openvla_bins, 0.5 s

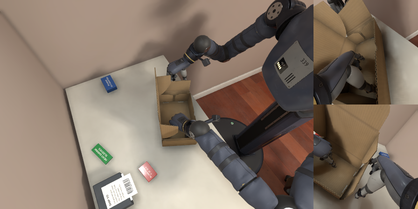R 85 -96 838, -5 71 70, -98 12 -19, 72, tips 15 -13 123, 14 105 124, 6 43 74, -10 40 66, -22 39 59. L 111 111 824, -2 53 85, 48 75 -46, 66, tips 16 9 123, 15 -102 125, 6 -43 74, -10 -40 66, -21 -39 60. Base. Camera 776, 0 -52 -85

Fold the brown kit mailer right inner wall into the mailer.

132 147 115 141 73 93 191 128 128 128 129 128 127 128 128 128 128 128 128 128 128 128 128 128 128 128 128 128 159 128 128 128 128 128 128 128 128 128 128 128 128 128 128 128 128 128 128
